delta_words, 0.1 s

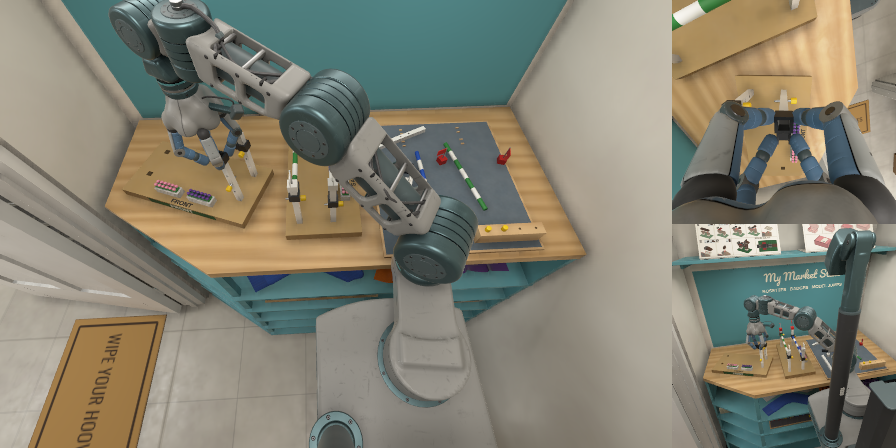R -264 484 456, 0 100 0, -88 0 -47, 33, tips 0 -28 157, 27 0 158, 0 24 157, -26 0 157. Base. Camera 673, 0 87 50, 100 0 0

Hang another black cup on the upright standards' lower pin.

R right 1 down 16 close 15t500504498i494499498m500496498r505499498 B500500500
